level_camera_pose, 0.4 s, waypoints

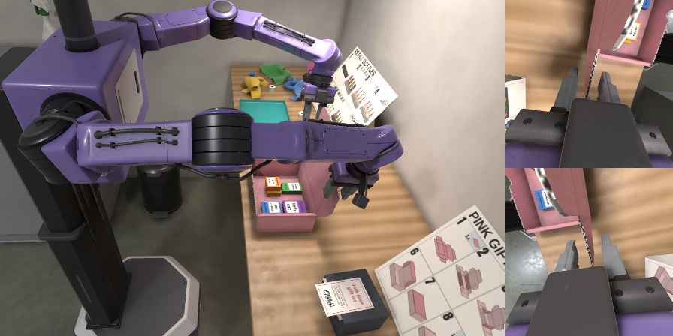R 253 583 583, -12 95 30, 99 11 7, 36. L 231 583 888, -8 95 -32, -99 -10 -8, 32. Base. Camera 1632, 5 66 75, 100 -7 0
R563646396488595530599511507036 L558646472492595468401490492032 B500500500

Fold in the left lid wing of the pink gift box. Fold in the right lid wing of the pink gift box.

R563646396488595530599510507028 L558646472493594468401489492024
